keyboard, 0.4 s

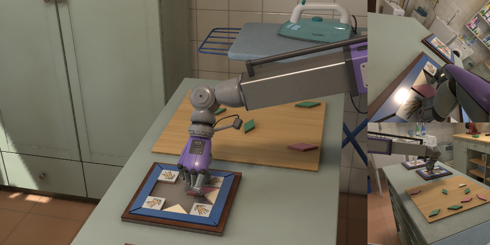R 13 797 1101, 1 100 -1, -30 -1 -96, 19, tips 17 21 105, 17 75 105, 6 35 83, -8 29 73, -17 31 65. Base. Camera 814, -2 48 88, 100 4 0

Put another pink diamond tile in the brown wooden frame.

> d2 r13 w1 middle 0 0 2 ring 0 2 4 little 0 0 2
